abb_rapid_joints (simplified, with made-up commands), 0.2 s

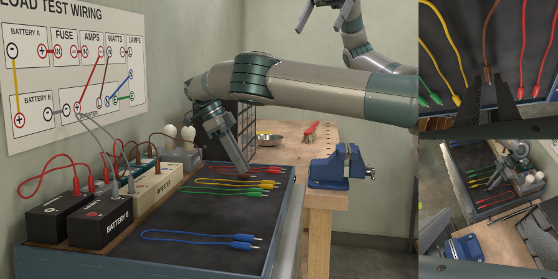R joints 117 66 -47 108 -49 105 -171, 391 -316 428, 33 55 -76, 86 -51 0, 128. L joints 100 5 -105 65 -50 98 57, 574 -22 30, -50 2 -86, -2 -100 -1, 21. Torso joints 677. Base. Camera 362 1097 344, 26 -94 -20, -96 -27 -1
T_ROB_R: MoveAbsJ [116.7,66.1,-46.5,108.4,-48.7,104.7,-170.8], v10, fine, tool0;
T_ROB_R: g_MoveTo 128.0;
T_ROB_L: MoveAbsJ [99.9,4.6,-104.9,65.0,-50.2,98.4,57.2], v10, fine, tool0;
T_ROB_L: g_MoveTo 20.9;
Set_torso [677.3];
Set_base [0.0,0.0,0.0];

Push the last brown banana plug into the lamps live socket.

T_ROB_L: MoveAbsJ [99.0,4.6,-105.3,65.2,-50.8,97.5,57.0], v60, fine, tool0;
